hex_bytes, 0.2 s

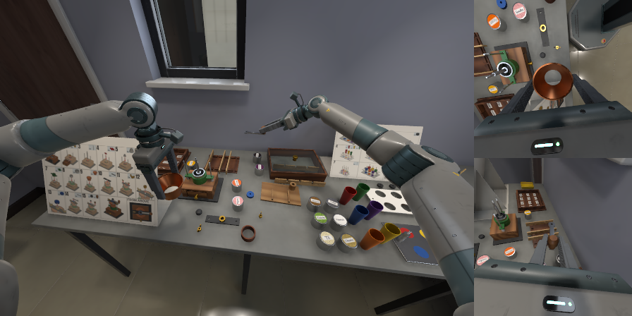R 131 368 702, -72 57 39, 48 0 88, 27. L -236 404 376, 0 100 0, -11 0 -99, 99. Base. Camera 638, 0 62 79, 100 0 0

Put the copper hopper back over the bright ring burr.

800800800800800800FF98506476A18008008004D4800800800
